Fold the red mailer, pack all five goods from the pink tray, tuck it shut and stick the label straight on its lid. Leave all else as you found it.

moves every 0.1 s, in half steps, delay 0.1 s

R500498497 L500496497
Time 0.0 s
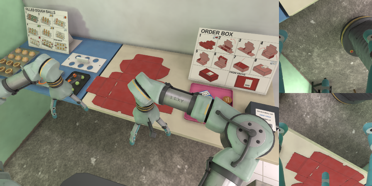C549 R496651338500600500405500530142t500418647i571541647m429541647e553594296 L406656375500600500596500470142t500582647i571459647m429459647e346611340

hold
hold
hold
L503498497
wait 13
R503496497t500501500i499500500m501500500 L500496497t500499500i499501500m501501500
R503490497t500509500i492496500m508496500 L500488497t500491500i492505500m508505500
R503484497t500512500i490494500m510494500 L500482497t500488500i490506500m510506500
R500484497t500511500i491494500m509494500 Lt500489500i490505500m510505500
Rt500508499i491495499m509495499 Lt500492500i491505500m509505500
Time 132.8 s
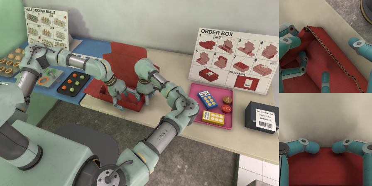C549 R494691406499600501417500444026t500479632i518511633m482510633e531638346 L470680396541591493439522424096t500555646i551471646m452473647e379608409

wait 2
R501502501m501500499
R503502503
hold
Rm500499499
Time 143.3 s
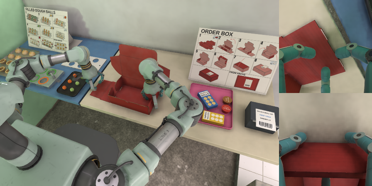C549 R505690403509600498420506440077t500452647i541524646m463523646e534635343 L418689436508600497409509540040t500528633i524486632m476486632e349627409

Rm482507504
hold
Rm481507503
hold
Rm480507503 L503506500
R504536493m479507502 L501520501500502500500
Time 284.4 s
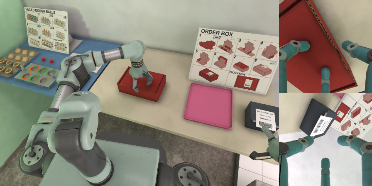C549 R616658330534547582516412544052t500466646i530517646m471517646e584613214 L487674418501600501460501408069t500543647i536479647m464479647e421616391

R506554503517498492500m504498500 L496488499500498500500t500488500i490506500m510506500
R507568510523498492500t500504500i496498500m504498500 L496466507497492494500t500488500i489506500m511507500
R507566516523498492500t500504500i496498500m504498500 L493444521493480487500t500488500i489507500m511507500
R508554526516500493500t500504500i496498500m504498500 L484444544486464480500t500488500i490507500m511506500
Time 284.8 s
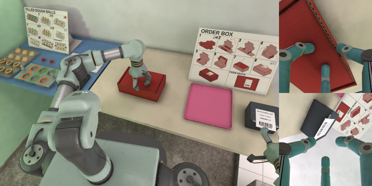C549 R617668331535535587512406533039t500473646i524514646m476514647e583634212 L486670419503600500464501407040t500527647i524486647m475486647e420614391

R509540533510500496500t500504500i496498500m504498500 L476462562479450473500t500488500i489507500m511506500
R509526538t500504500i496498500m504497500 L470482576477440467500t500497499i496502498m504503498
R512516538t500504500i496498500m504497500 L469490580475436466500t500492497i489506495m511506495
R513508537t500504500i496498500m504497500 L470490579475436466500t500498499i497501499m503502499
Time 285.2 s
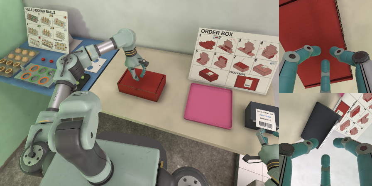C549 R619674337535531588510405529030t500477646i521512646m480512647e586646217 L483665429519598491491493401020t500518646i515491646m484491646e416615391

R513504534t500504500i496498500m504498500 L470488576475436466500t500492498i491505497m509505497
R511500529t500504500i496498500m504498500 L472488574477436464500t500489495i488507493m512507493
R507498521t500504500i496498500m504498500 L472490572479438467500t500501502i502499502m498499502
R504496513t500504500i496498500m504498500 L478494549486456477500t500501501i501500501m499500501
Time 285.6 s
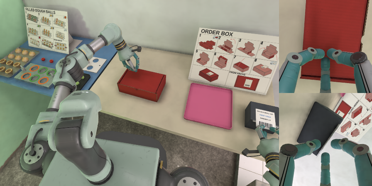C549 R622676343535531588510405529020t500482646i516510646m484509647e590647222 L480663443543590489526476406000t500508643i506497642m493496642e414619392

R501496507t500504500i496497500m504498500 Lt500506503i507496504m494496504
R500496503t500504500i496497500m505497500 L496496504
Rt500504500i496497500 Li504498502
Rt500504500i496498500m505497500 L497498497500500500500
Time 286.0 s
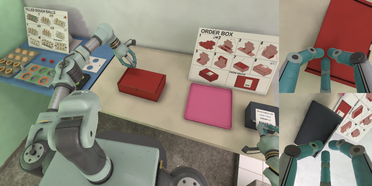C549 R622675344535531588510405529010t500487646i512507647m489506647e591647223 L478663448551586492537469412012t500514646i512493646m488493646e413620392

Rt500504500i496498500m505497500 L497498497
Rt500505500i495498500m505497500
Rt500505500i495497500m505497499
Rt500501499i497497499m502498498
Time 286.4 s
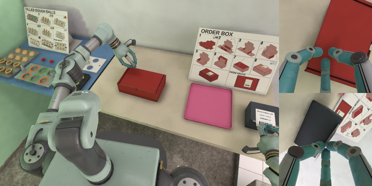C549 R622675344536531588510405529003t500491648i508506648m493505648e590647223 L478663448551586491537469412014t500515646i513493646m487493646e413620392

Rt500507496i492494494m510493493
Rt500513492i485490488m517489488
Rt500517490i480488484m521487484
R497492497
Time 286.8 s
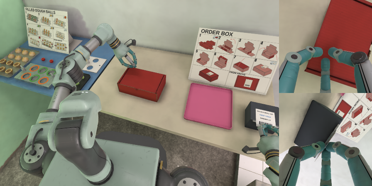C549 R622675344536531588510405529000t500492646i506505646m495505647e591647223 L478663448551586491537469412014t500515646i513493646m487492646e414620392

R497488497496500501500i482488486
R497478494491500503500
R495466491490500504500
R492450486487500504500
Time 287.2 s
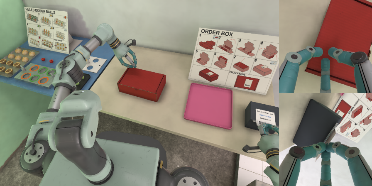C549 R622673345535533587511406532000t500492646i506504646m495504646e592641224 L478663448551586491537469412014t500515646i513493646m487492646e413620392

R490434481486500505500e510414502
R489422480483500505500
R486414483480500508500
R479406490477500508500
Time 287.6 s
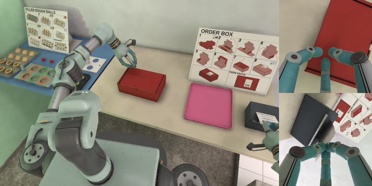C549 R621663341534542584514409540000t500493646i506504646m495504646e592624222 L478663448551586491537469412014t500515646i513493646m487492646e413620392

R470400504473500509500e508392528
R440416533476500509500e527428560
R404446567479500509500
R382476588484500507500
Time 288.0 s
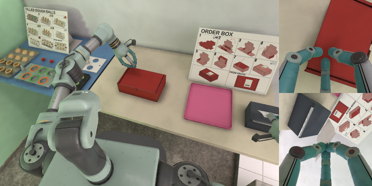C549 R614648343531557576519418553000t500493646i506504646m495504646e596610230 L478663448551586491537469412014t500515646i513493646m487492646e413620392

R378490595486502505500
R384496590490502504500
R392496581490502504500
R401496573491502503500e537618714
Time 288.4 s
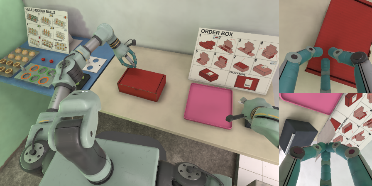C549 R594647360529564571523424560000t500493646i506504646m495504646e610620260 L478663448551586491537469412014t500515646i513493646m487492646e413620392

R398496579490502504500e505602736 Le511510503
R384494590489500503500e478562746
R369494601490500501500e453518742
R361492603493500498500
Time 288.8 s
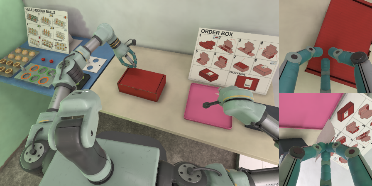C549 R573648377527571565526429566000t500493646i506504646m495504646e609633300 L478663448551586491537469412014t500515646i513493646m487492646e413621392

R357494596
R355496592501502499500
R354496588506502497500
R353498583509502497500
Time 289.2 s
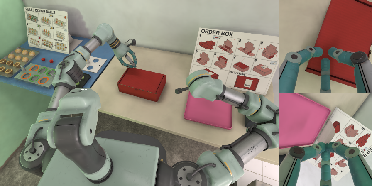C549 R552647392528571564526430566000t500493646i506504646m495504646e594626332 L478663448551586491537469412014t500515646i513493646m487492646e413621392

R350498580511500495500e379450625
R349500579513500496500e371452611
R349498579514500495500e364472601
R350498578516500496500e357498591
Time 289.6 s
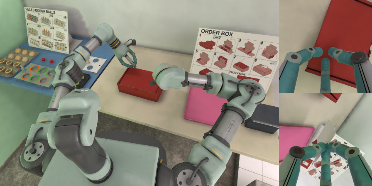C549 R523647409531565569524424561000t500493646i506504646m495504646e572617353 L478663448551586491537469412014t500515646i513493646m487492646e413621392

R351502576517500495500e354518579
R356506575517500495500e353536566
R377526563521498493500e370556550
R411554544527498491500e406578532
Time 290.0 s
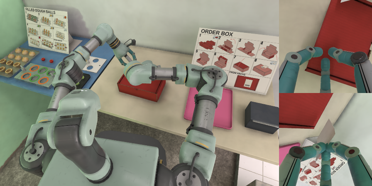C549 R501648422534558574521419554000t500493646i506504646m495504646e546619366 L478663448551586491537469412014t500515646i513493646m487492646e413621392

R449558522524498491500e443578516
R479542507e473556507
hold
hold
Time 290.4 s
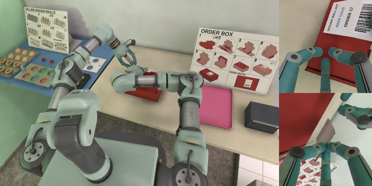C549 R491656427536547581517412544000t500493646i506504646m495504646e539628368 L478663448551586491537469412014t500515646i513493646m487492646e413621392

R501498496501498501500
hold
hold
hold
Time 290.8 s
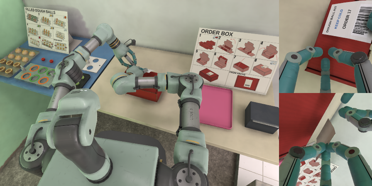C549 R491656427535547581517412544000t500493646i506504646m495504646e540629368 L477663448551586491537469412014t500515646i513493646m487492646e413621392

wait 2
R504498493 L504496493
R506498492
L504496493
hold
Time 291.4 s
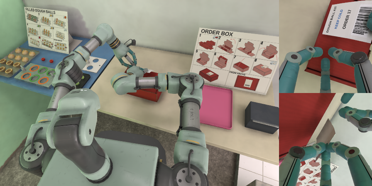C549 R492657426535547581517412544000t500493646i506504646m495504646e540629368 L478663448551586491537469412014t500515646i513493646m487492646e413621392

hold
hold
R496506490500502503500
R492516483
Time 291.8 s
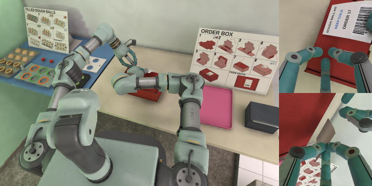C549 R492657426535547581517412544000t500493646i506504646m495504646e540629368 L478663448551586491537469412014t500515646i513493646m487492646e413621392

R489528477499502504500
R489534477497500503500 L503496494
R493536479491500505500 L520496486
R495534483484500507500 L543494475
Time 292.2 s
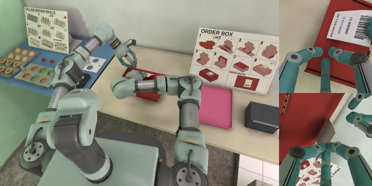C549 R490663423535549580519413545000t500493646i506504646m495504646e539632368 L479662448551586491537469412014t500515646i513493646m487492646e413621392

R497530486477500511500 L567498466
R497524489473500512500 L579502461
R500518492470500512500 L581510461
R500514494473500512500 L573518463
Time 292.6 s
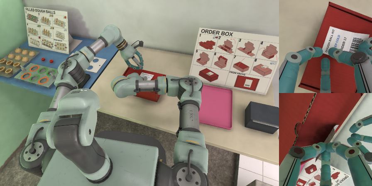C549 R489668421531563571525422558000t500493646i506504646m495504646e540633368 L491663442551586491537469412014t500515646i513493646m487492646e417621392

R501510499479500509500 L557526470
R501506499484500507500 L539530480
R501500499 L521532488
L509532492
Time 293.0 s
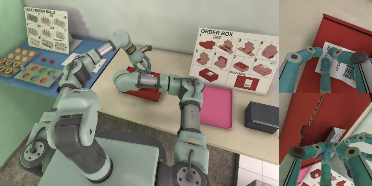C549 R489670421528572564528430566000t500493646i506504646m495504646e541633367 L499668439551586491537469412014t500515646i513493646m487492646e421624392

R500496497499500501500 L503532494
L499528496
L500520497
L500514497m497498502
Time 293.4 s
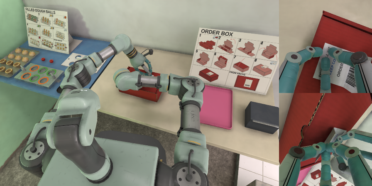C549 R489670421528572563529431566000t500493646i506504646m495504646e541633367 L499673438551586492537469412010t500515646i513493646m491496643e420627392

Lm495496504
L501506496m493494505
L503492494m491493506
L503478494m490492506
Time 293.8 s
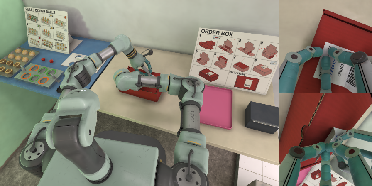C549 R489671421527572563529431566000t500493646i506504646m495504646e541634367 L499673438551586492537469412009t500515646i513493646m492496643e420627392

L500472492496502501500m489492506
L496472490494500503500m490494504
L493480484490500504500m495497502
L493494481489500505500m502502499
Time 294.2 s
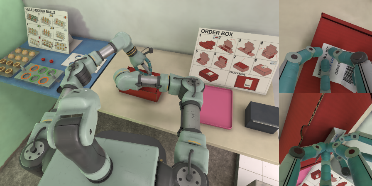C549 R489670421527572564529431566000t500493646i506504646m495504646e541633367 L499669437550586489537467413018t500515646i513493646m481489649e422625392

L495514483489500505500m505504497
L496528487491500503500
L497532491
L499526496
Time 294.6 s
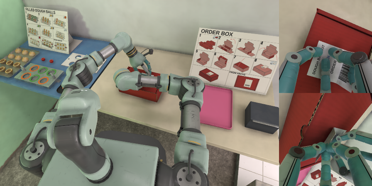C549 R489670421527572564529431566000t500493646i506504646m495504646e541633367 L498672435548586484538463415012t500515646i513493646m489495644e423626392

L501520496m498498502
Lm495495504
Lm493493506
Li500498501m491492507
Lm490491507
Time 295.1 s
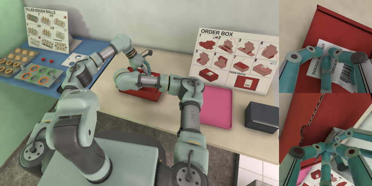C549 R489670421528572564529431566000t500493646i506504646m495504646e541634367 L498673435548586484538463415009t500515646i513493646m493497643e422627392

Lm488489507
Lm487488508
Rt500511494i486492491m515491490 Li500498501m486487508
R501496499t500504498i495497497m505497497 Lm485486508
R501494499t500499500i501500500m499500500 Lm483485508
R503492500499500501500t500498500i502501500m498501500 Lm482485509
R503492500496500501500t500497500i503502500m497502500 Lm481484509
R503492500t500496499i503502499m497502499 Lm480483509
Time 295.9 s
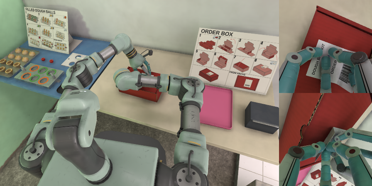C549 R489670421527572563529431566002t500490647i508505646m493504647e541633367 L498673435548586484538463415009t500515646i513492647m492496644e423627392

R503492500496500501500t500489499i509505500m490506500 Lm479483509
R501494499494500503500t500488499m490505500 L501516496i500501500m478482509
R500492494494500503500t500490499i507504501 Lm477481509
R499494490494500503500t500494499i504502501 Lm477480509
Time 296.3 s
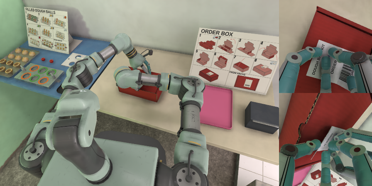C549 R490669422527574561530433568023t500477647i515509646m485509646e541633367 L498673435548586484538463415010t500515646i513492647m491496645e423627392

R495494486494500503500t500498499 Lm476480508
R495494483 Lm476480507
R493494481t500501500 Lm476480507
R493494481t500502500 Lm476479507
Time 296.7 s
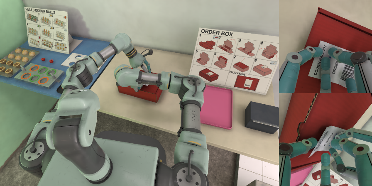C549 R489669420526576559530435570029t500474646i518510647m482510646e541631367 L498672435548586484538463415012t500515646i513493647m489494646e423626392

R495498486t500504501
R496500487 Lm475481507
R496498487t500503500
R496496487
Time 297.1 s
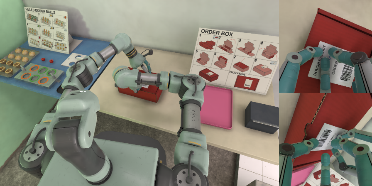C549 R488669418526577559530436570026t500478647i518510647m482510646e541630368 L498672435548586484538463415012t500515646i513493647m489493646e423627392

R495494486t500501500
Lm474480507
hold
hold
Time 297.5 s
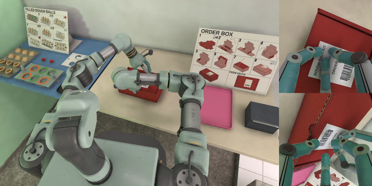C549 R487668416526577559530436570025t500479647i518510647m482510646e540628368 L498672435548586484538463415013t500515646i513493647m489493646e423626392

Lm473479508
hold
hold
hold
R500498500 Lm472479507
R500498503
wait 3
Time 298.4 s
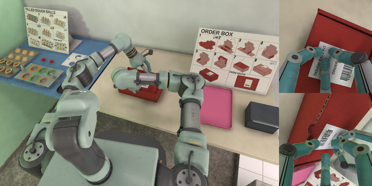C549 R487668416526577559531436570025t500479647i518510647m482510646e540628368 L498672435548586484538463415013t500515646i513493647m488493646e423626392

R526480478494498503500t500497500i503502500m497502500e530490494 L497504491
R552460456490498504500t500488500i511506500m489506500e561464483 L497490486
R575442439486500505500t500480500i517510500m482510500e581444475 L496480484496498504500
R579438432486500505500t500482500i516509500m484509500 L493478481494498506500
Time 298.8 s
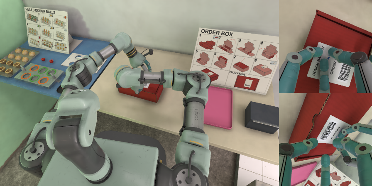C549 R496662409523580555531440574053t500464647i529517647m470517646e548623365 L498669434548586483539462416021t500515646i513493647m480483650e422625392

R585442432484500507500m489506500 L488490476493500504500m478488504
R595448437484500507500 L486504471494500503500m485493503e484498501
R610462444481500507500 L488524476m491497502
R624472450481500507500i501501500e616506430 L492540483m494499502
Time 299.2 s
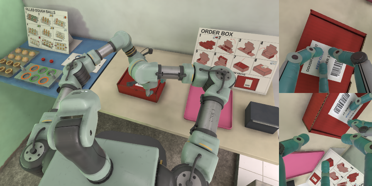C549 R510655399520585548533448579069t500457647i536521647m463521646e566614357 L496669430546587482539461417024t500515646i513493647m477479651e419623392

R632480456483500505500e615516423 L496540487m494501502
R637486460484500507500e612524415 Lm492501503
R638492462484502507500e604528409 L507516490m490501503
R639490463486502505500e591526407 L507498493m487500504
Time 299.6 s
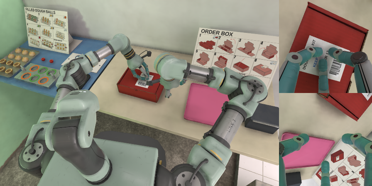C549 R532652392516590540535457583069t500457647i537521647m463521646e585617342 L495672430546587482540461417015t500515646i513493647m488488647e417624392

R638488462484502504500e580522407 L503486489m486500505
R628486463484500504500e570522411 L498480483m486501504
R588488471e544516439 L489486474m491501502
Re522506468 L486496471m496501500
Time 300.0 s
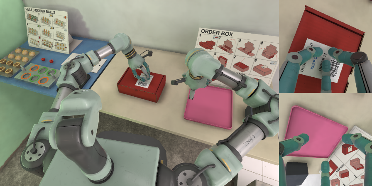C549 R555651385513594532537465586069t500457647i537521647m463521646e598620326 L496669427546587481539461417021t500515646i513493647m475490651e415623392

L486518477m508502497
L490532484m511502496
L495530491m510502496
Lm506499498
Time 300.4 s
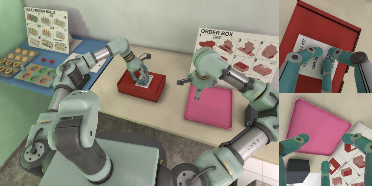C549 R556650385513594532536466587069t500457647i537521647m463521646e599620325 L494673425546587481540461417012t500515646i513493647m487496645e411625392

L501498496m502496501
L501482496m499494503
R499498499 L499472493m498493503
L495470489m498496502
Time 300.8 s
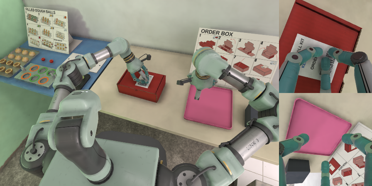C549 R556651385513594531536466587069t500457647i537521647m463521646e599620325 L494671424546587481539460417013t500515646i513493647m489491646e411624392

L489480480m498500500
L486496471
L488518476m499502500
L492532483
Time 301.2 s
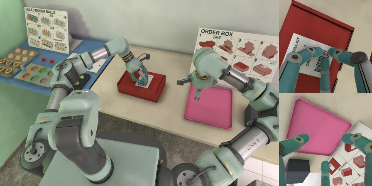C549 R556651385513594532536466587069t500457647i537521647m463521646e599620325 L493671420546587481539461417014t500515646i513493647m487492646e407623392

L495530491
L497514497
L500494497m497497502
L500474497m495496503
